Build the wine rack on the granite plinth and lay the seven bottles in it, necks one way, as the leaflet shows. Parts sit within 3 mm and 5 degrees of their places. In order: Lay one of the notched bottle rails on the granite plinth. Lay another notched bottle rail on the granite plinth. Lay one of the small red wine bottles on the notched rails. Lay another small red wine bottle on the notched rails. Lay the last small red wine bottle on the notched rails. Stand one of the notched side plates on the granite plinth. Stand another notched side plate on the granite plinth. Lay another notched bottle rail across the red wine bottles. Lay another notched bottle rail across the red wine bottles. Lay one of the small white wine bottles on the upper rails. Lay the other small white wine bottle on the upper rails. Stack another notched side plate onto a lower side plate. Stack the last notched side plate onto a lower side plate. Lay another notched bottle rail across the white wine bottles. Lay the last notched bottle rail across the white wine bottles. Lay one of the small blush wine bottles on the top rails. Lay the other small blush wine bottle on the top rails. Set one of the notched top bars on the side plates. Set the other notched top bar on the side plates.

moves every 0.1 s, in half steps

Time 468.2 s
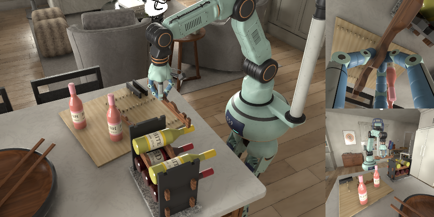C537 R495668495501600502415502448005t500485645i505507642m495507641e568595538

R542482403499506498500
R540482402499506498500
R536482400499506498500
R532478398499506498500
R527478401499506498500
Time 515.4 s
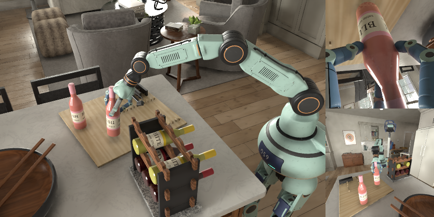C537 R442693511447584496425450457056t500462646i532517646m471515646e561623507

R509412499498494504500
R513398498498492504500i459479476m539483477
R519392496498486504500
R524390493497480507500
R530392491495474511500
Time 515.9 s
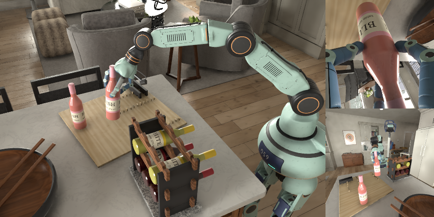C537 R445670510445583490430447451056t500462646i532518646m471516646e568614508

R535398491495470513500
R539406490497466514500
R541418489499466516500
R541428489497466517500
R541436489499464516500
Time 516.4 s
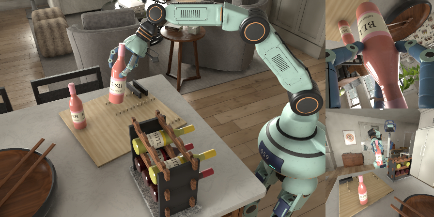C537 R455643506440573469457437435056t500462646i533518646m471516646e579603511

R541442489499464516500i458480476m539484477
R541448489500466517500
R541454489500466517500
R540456487501466516500
R538460488502466518500
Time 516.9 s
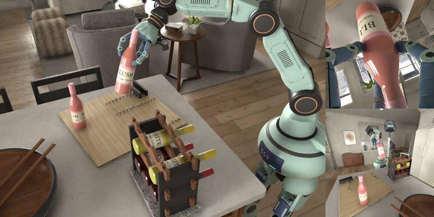C537 R466630502442565450490434426056t500463645i533518646m471516646e587598513

R539460486504466519500
R541462482504468519500
R542464476505468518500
R541464472506468520500
R542466469506468520500
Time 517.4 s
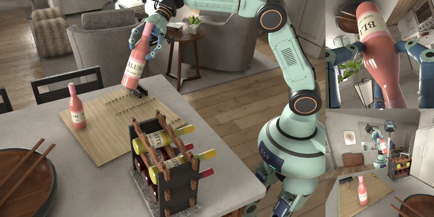C537 R477620496449558436525439425056t500463645i533518646m471516646e593594513

R542464466506468520500
R543466463506468520500t500529489m540484477
R544468458508470522500
R543470453510470522500
R545468449510470522500
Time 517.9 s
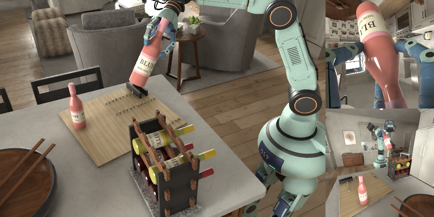C537 R487613487457554428554451431056t500463645i533518646m472517646e599591510

R546470447510472522500
R546472444511472524500
R546474439511472524500
R547474434511472524500
R547474431514474524500
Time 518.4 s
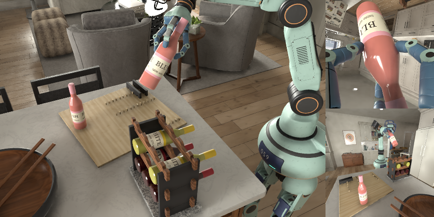C537 R501605469466554423581476446056t500463645i533518646m472517646e608587504

R548476428514474524500
R549478423514474524500
R549480420514476524500
R550480414515478526500t500528489i457480476m540483476
R551480412517478527500
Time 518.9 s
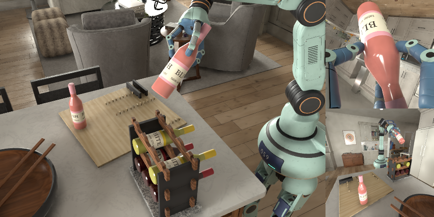C537 R513601449470558424593499463055t500464645i533519646m472517646e618584500

R551482409517478527500
R550484407515478526500
R549484408517480527500
R546486412519480528500
R544488419519480528500
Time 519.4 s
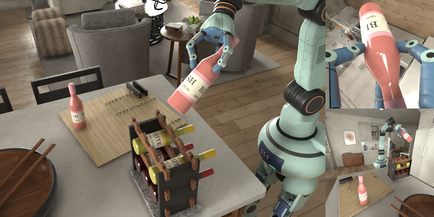C537 R528597422469564430594530487055t500465645i533520646m472517646e624583497

R538492425518482526500t500525490m541483475
R534494430518484529500
R532496437518484529500
R527498445519484528500
R523502452520484530500
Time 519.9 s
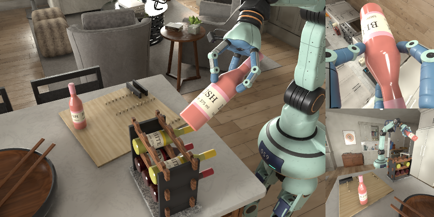C537 R537597403463568437584554509055t500466645i533520646m472518646e625583494

R516502467516488523500
R509500484
hold
R501496502497500502500
hold
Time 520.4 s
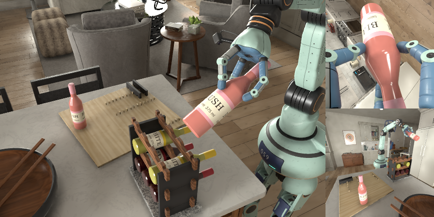C537 R538598399459569440578561517055t500466645i533521646m472518646e624583493

R502496503t500523491i457479475m542484474
hold
R502500496506498508500
R508506483514492520500m541484475
R509512477519488528500
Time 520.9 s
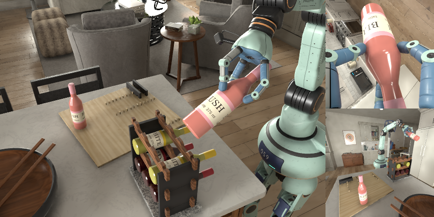C537 R539599398457569441575563520054t500467645i533521646m472519646e625583492

R506514484523490530500
R501518494523490530500
R493522505520490530500
R487528516522492531500t500521492m542484475
R482532527523494530500
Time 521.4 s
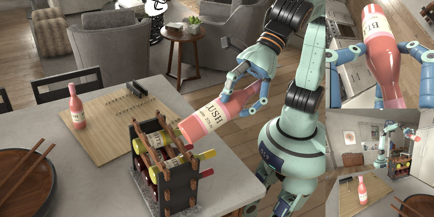C537 R537606396443566452551575543054t500467645i532522646m472519646e627583493

R477536538523494530500
R470540548523496530500
R464546557523498530500
R462550560524498532500t500520492m542485475
R464554557523498530500
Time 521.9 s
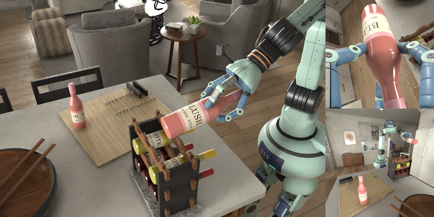C537 R528618409427558464528574561055t500468645i532522646m472519646e631582498

R466556553521500527500
R470556548519500524500
R475552541518500522500
R482550534514502520500
R483550529511502516500
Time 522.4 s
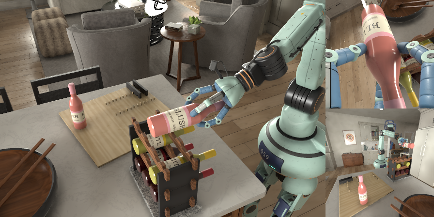C537 R519633421416547472513567573055t500468645i532522646m471519646e631582499

R485550525509502513500t500519493m543486475
R486552522508502512500
R489554520508500512500
R491560516507500510500
R495554511
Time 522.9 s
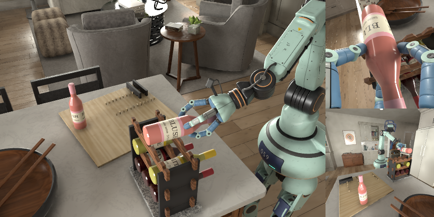C537 R515649427412541476508562578055t500468645i532522646m472520646e627583495

R499544506502502503500
R501528502
hold
R501498502499500503500
Rt500518494m543487475
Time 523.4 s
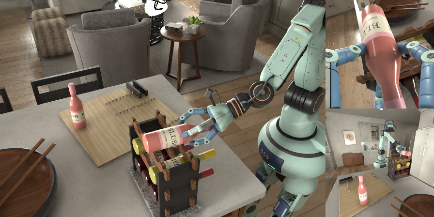C537 R515656427411541477508561579055t500468645i532522646m472520646e623584492

hold
R504500502499496503500
R508508502499492503500
R512518504499488503500
R515524504499488503500
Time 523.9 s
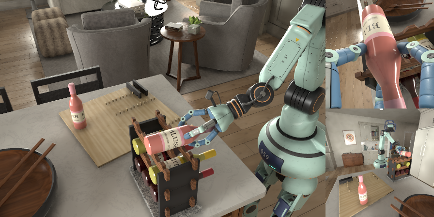C537 R516659428412540473503561579055t500468645i532522646m472520646e624583493

R512526504499490503500t500517494m544487475
R506524501
R502518499
hold
Rm543487475
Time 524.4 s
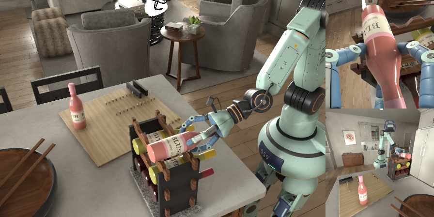C537 R517665428414540469499561579055t500468645i532522646m472520646e622584491

hold
hold
R503498501
R503500501
R503504501
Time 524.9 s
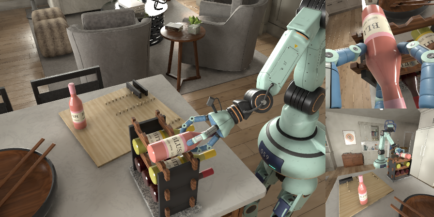C537 R518665428414540469499561579055t500468645i532522646m472520646e622584491

R501506502
R501506502
R501506502i457478475m544486474
R500498500t500517494m545485472
R500496500
